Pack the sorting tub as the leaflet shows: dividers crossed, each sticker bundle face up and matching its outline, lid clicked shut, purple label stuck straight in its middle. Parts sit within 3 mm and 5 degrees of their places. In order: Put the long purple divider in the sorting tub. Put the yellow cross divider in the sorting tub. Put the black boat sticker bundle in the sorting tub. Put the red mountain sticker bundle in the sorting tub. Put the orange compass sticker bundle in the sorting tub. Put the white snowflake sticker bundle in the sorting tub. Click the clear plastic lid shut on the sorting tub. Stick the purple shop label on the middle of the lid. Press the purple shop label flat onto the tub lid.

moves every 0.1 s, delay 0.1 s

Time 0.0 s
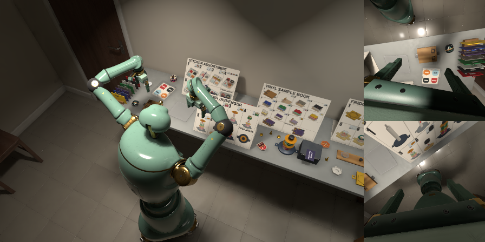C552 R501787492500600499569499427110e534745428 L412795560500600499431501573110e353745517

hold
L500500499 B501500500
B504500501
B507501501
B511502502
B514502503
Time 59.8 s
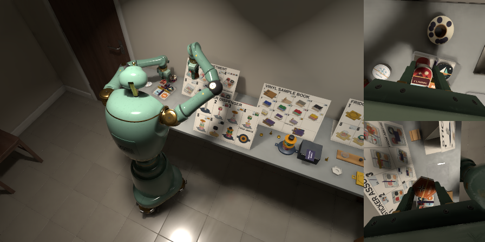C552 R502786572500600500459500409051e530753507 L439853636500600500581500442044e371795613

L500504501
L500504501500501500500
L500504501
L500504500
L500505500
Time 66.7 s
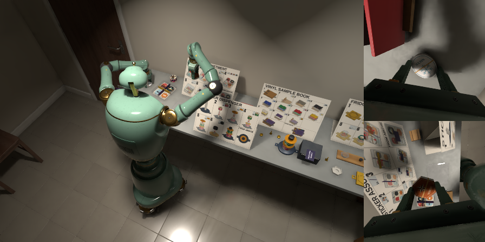C552 R502786572500600500459500409051e530753507 L401864640500600499546500589063e337789612

L499500500
hold
L499500500500500500490
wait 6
L500488499
L501475498500499500500
L506465493501495500500
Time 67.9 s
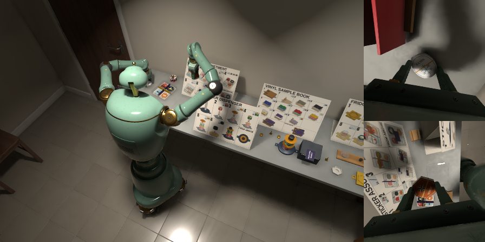C552 R502786572500600500459500409051e530753507 L401861640501600499546500589063e336789612

L514463485501491500500
L526475472500484500500
L535492462500478500500e527481502
L536504461500476500500e532485502
L533509464500478500500
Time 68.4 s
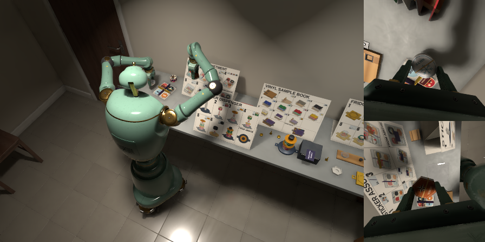C552 R502786572500600500459500409051e530753507 L414849627500600501520499598063e343778612

L526510472500483499500
L517507481500489499500
L508504491500494499500
hold
hold
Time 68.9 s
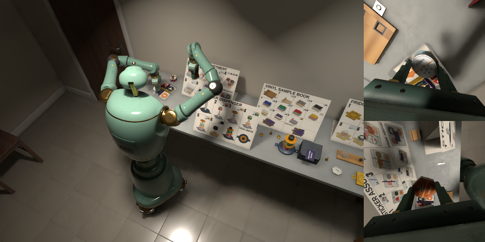C552 R502786572500600500459500409051e530753507 L424853616500600500496500600063e355776613

hold
hold
L500501499500501500500
L501503499
L501505500
L500505500
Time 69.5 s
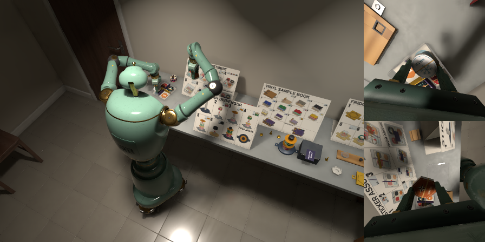C552 R502786572500600500459500409051e530753507 L424854616500600500497500600063e355776613

L500504500
L500504500
L500505499
L500505499
L500505500
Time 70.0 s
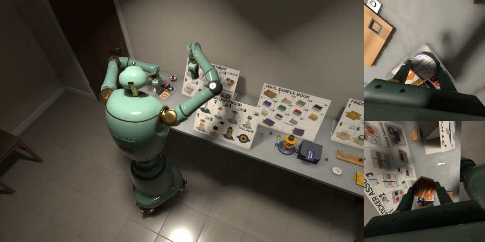C552 R502786572500600500459500409051e530753507 L424857616500600500497500600063e356778613

L499505500
L499499500
hold
hold
hold
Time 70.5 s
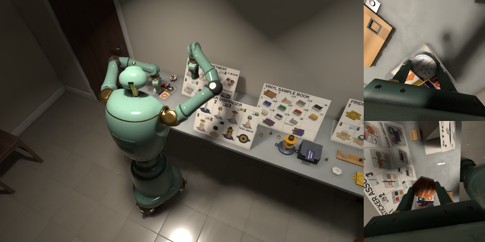C552 R502786572500600500459500409051e530753507 L424858616500600500497500600063e356779614

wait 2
L500494500
L500489500
L500488499
L499490499
L499493500
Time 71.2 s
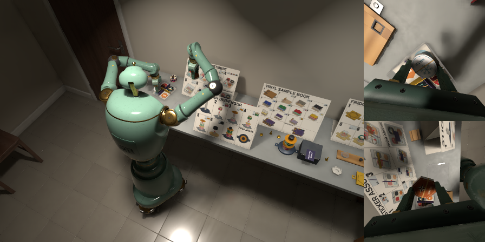C552 R502786572500600500459500409051e530753507 L424854616500600500497500600063e355776613

hold
hold
L500500499
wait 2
L500501500
L500503500
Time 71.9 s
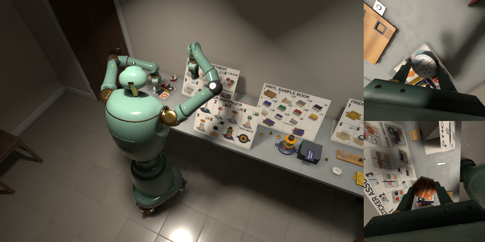C552 R502786572500600500459500409051e530753507 L424853616500600500497500600063e355776613

L500504499
L500505499
L500505499
L500504500
L500505500
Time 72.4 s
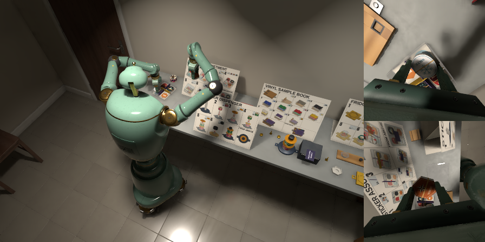C552 R502786572500600500459500409051e530753507 L424856616500600500497500600063e356778613

L500505499
L499505499
L499505499
L500499500
hold
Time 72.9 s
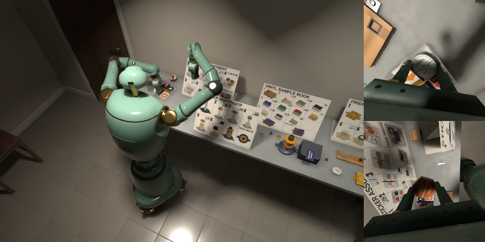C552 R502785572500600500459500409051e530753507 L424858616500600500497500600063e356779614

hold
hold
hold
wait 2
L499494499
L499489499
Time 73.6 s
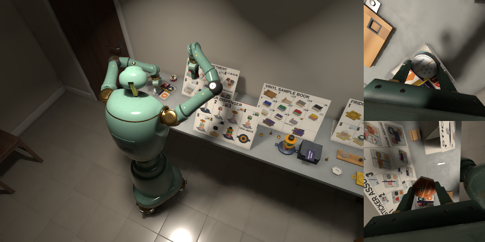C552 R502786572500600500459500409051e530753507 L424858616500600500497500600063e356778614

L500488500
L500490500
L500494500
hold
hold
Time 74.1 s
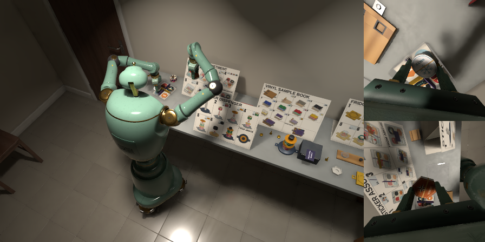C552 R502786572500600500459500409051e530753507 L424853616500600500497500600063e355776613

hold
L499502499
L499504499
L500505499
L500505500
L500505500
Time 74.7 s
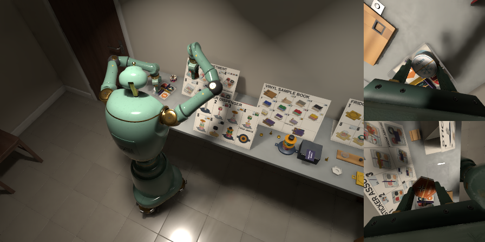C552 R502786572500600500459500409051e530753507 L424855616500600500497500600063e355777613

L499505500
L499505499
L500505499
L500505499
L500504500
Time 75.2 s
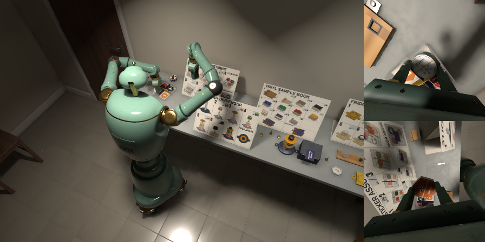C552 R502785572500600500459500409051e530753507 L424858616500600500497500600063e356779614

L500499500
hold
hold
hold
hold
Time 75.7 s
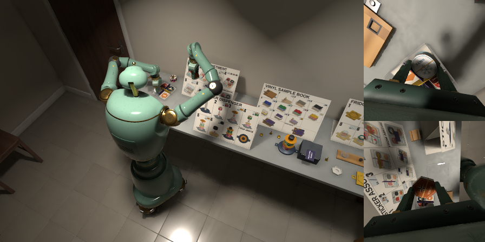C552 R502786572500600500459500409051e530753507 L424858616500600500497500600063e356779614

hold
L500494500
L499489500
L499487499
L500490499
L500494500
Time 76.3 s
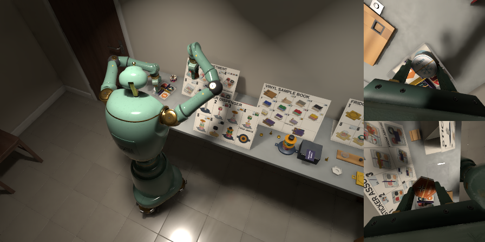C552 R502786572500600500459500409051e530753507 L424854616500600500497500600063e355777613

hold
hold
hold
L499501499
L499503499
L499504499
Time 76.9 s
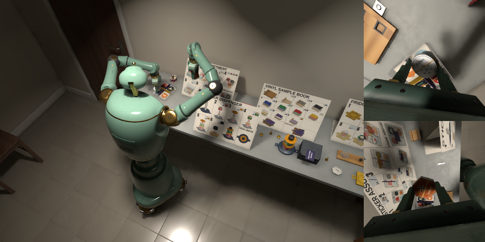C552 R502786572500600500459500409051e530753507 L424853616500600500497500600063e355776613

L499505499
L499505500
L499505500
L500505500
L500505499
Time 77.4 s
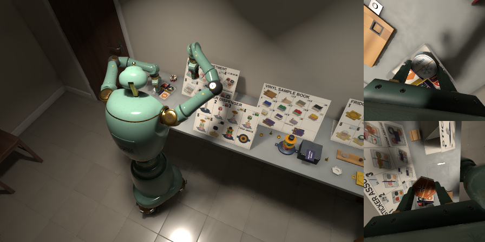C552 R502786572500600500459500409051e530753507 L424856616500600500497500600063e355778613

L500505499
L500505499
L500505500
L500505500
L499505499
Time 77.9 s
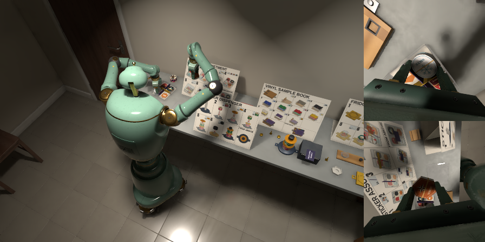C552 R502786572500600500459500409051e530753507 L424860616500600500497500600063e356780614

L499505499
L500504500
L500505500
L500505500
L500505499
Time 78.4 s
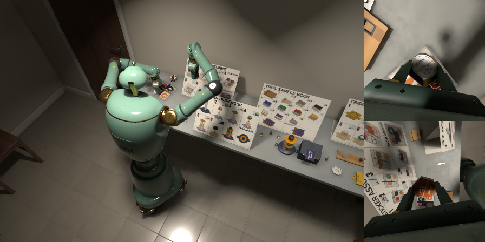C552 R502786572500600500459500409051e530753507 L424863616500600500497500600063e356782614

L500504499
L500499499
hold
hold
hold
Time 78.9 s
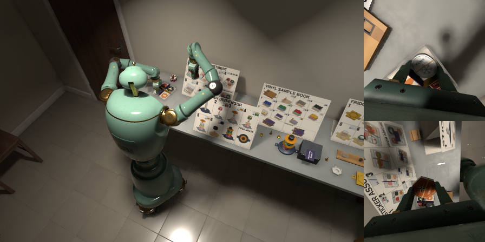C552 R502786572500600500459500409051e530753507 L424863616500600500497500600063e356782614

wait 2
L499500500500500500510
L499500500500500500503
hold
L500499499
R497501501 L500498499
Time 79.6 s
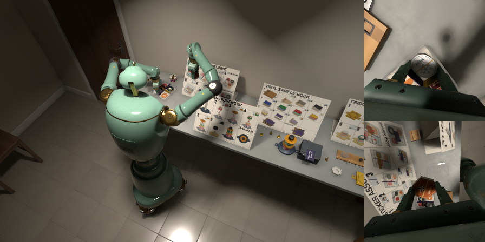C552 R502786572500600500459500409051e530753507 L424863616500600500497500600066e356782614

R488505506500499500500 L500492499
R477510512500497500500 L500484500
R467517517500496500500 L500478500
R461523521500496500500 L498471500
R458528522500495500500 L490461501
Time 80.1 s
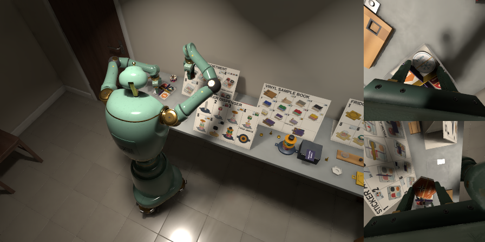C552 R493790577500600500462500407051e528754515 L424857616500600500497500600066e355779614

R457532523501495501500 L481452503
R458536522501495501500 L473448504
R459538522501494500500 L466448505499499501500
R461540521500494500500 L459454506
R463542521500495501500 L458462506
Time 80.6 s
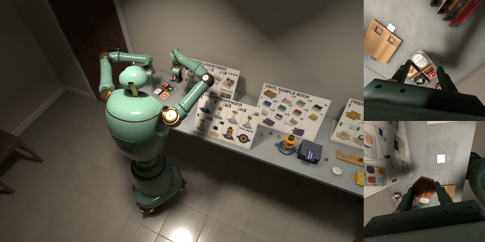C552 R470809589500600500471500404051e519762534 L413832618500600500496500600066e341765609

R464544520501495501500 L465474505
R466545519501495500500 L476484503
R467546519501495500500 L488493501
R469545518501495500500 L496498501
R474539514501495500500
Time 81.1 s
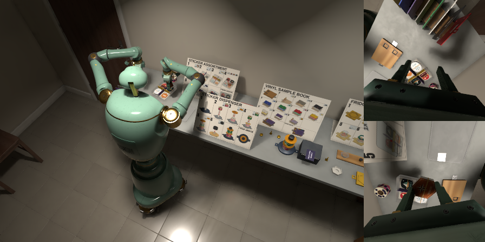C552 R450833599500600499481500402051e505775551 L397819620500600500496500600066e327762603

R479534511501496500500
R482529510501497501500
R485525509500497501500e485520508
R492514505e492513504
hold
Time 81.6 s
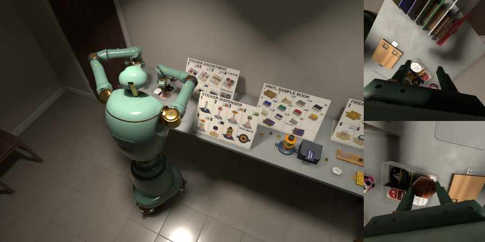C552 R438852605500600499488499401051e494787558 L397819620499600500496500600066e327762603

hold
hold
hold
R500500500
R500501500
R499503500500501499500
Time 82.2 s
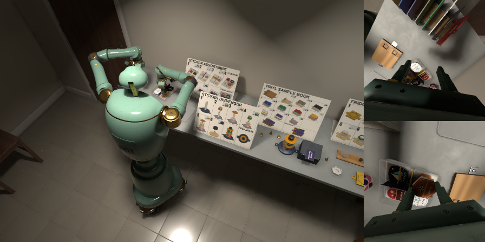C552 R438853606500600500489500401051e493788558 L397819620499600500496500600066e327762603

R498504500
R498504500501501500500
R499504500
R499505500500502500500
R499505501
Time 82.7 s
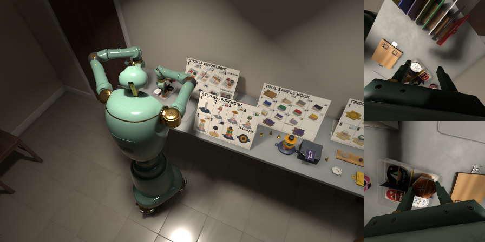C552 R437855606500600500487500401051e493790559 L397819620499600500496500600066e327762603

R499504500
R500504500
R500505500
R500505500
R500505499
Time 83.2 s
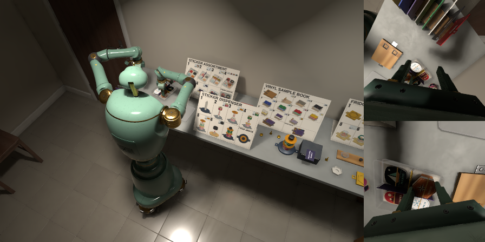C552 R437858606500600500486500401051e492791559 L397819620499600500496500600066e327762603

R500505499
R500504499
R500504500
R500505500
R500505499
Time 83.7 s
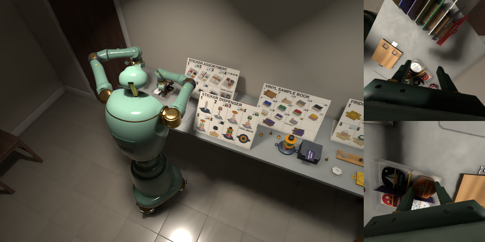C552 R437861606500600500486500401051e492793559 L397819620499600500496500600066e327762603

R500504499
R500504499
R499505500
R499505500
R500505499
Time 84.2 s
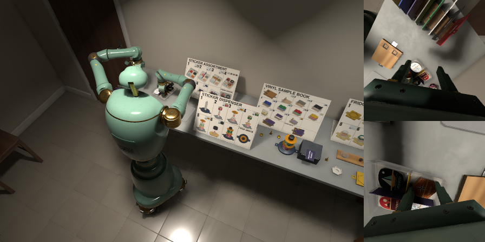C552 R437864606500600500486500401051e491795559 L397819620499600500496500600066e327762603

R500499499
hold
hold
hold
hold
hold
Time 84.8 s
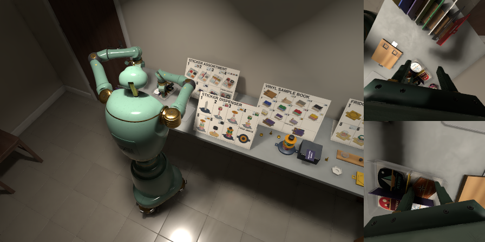C552 R437864606500600500486500401051e491795559 L397819620499600500496500600066e327762603

R500500499500500500510
R500500499500500500505
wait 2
R500499500
hold
R500497500
